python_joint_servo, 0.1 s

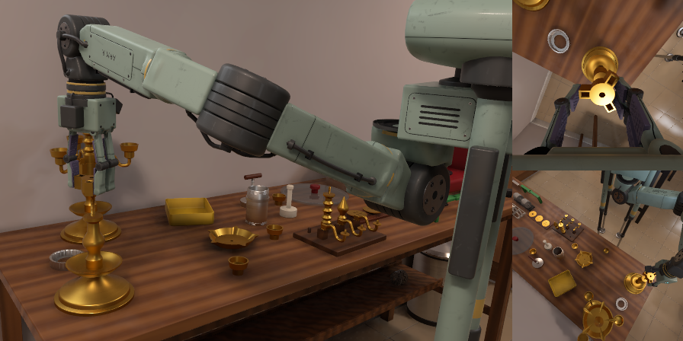R joints -71 112 82 82 70 100 66, 717 252 226, 0 0 -100, -99 -17 0, 54. Torso joints 598. Base. Camera 42 813 467, 49 -84 -24, -85 -52 6
arm.servo_j([-1.244, 1.947, 1.428, 1.424, 1.214, 1.751, 1.156])
arm.gripper.move(0.054)
torso.move(0.598)
base.move(0.000, 0.000, 0.000)

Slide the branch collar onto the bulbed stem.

arm.servo_j([-1.243, 1.935, 1.439, 1.431, 1.218, 1.745, 1.145])
arm.gripper.move(0.036)
